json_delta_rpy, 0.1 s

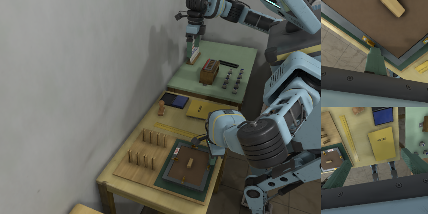R 502 2 1097, 0 0 -100, 0 -100 0, 110. L 301 337 785, 0 1 -100, 43 -90 -1, 0. Base. Camera 228 1082 1588, 30 -75 -59, -93 -37 0

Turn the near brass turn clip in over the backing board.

{"left": {"position": {"x": 4.1, "y": 2.1, "z": -0.7}, "rotation": {"roll": -0.3, "pitch": -0.6, "yaw": 0.0}}}
